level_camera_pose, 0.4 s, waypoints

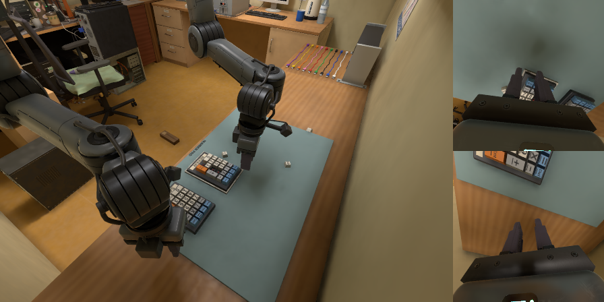R -112 437 159, 0 100 0, 100 0 -3, 28. L 70 469 423, 0 100 0, -30 0 -95, 28. Base. Camera 537, 1 71 70, 100 -2 0
R472609290500600500600500497028 L518617356500600500470500405028 B500500500

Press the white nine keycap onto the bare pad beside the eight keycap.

L551620364500600500501500400028
